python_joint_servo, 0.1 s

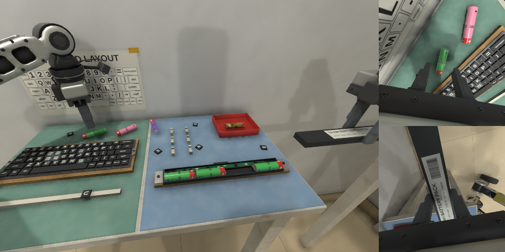R joints 117 31 -111 72 -66 92 -84, 529 -203 99, 0 0 -100, -86 -51 0, 36. L joints 99 84 -82 100 94 -106 -17, 368 459 60, 0 1 -100, -55 -83 -1, 43. Torso joints 225. Base. Head 23 35. Camera 121 34 314, 75 32 -57, 39 -92 0
right.servo_j([2.047, 0.546, -1.940, 1.255, -1.153, 1.599, -1.465])
right.gripper.move(0.036)
left.servo_j([1.721, 1.474, -1.429, 1.750, 1.633, -1.855, -0.300])
left.gripper.move(0.043)
torso.move(0.225)
base.move(0.000, 0.000, 0.000)
head.move(0.400, 0.611)

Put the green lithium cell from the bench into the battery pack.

right.gripper.move(0.026)
left.servo_j([1.710, 1.476, -1.434, 1.756, 1.630, -1.840, -0.298])
left.gripper.move(0.040)
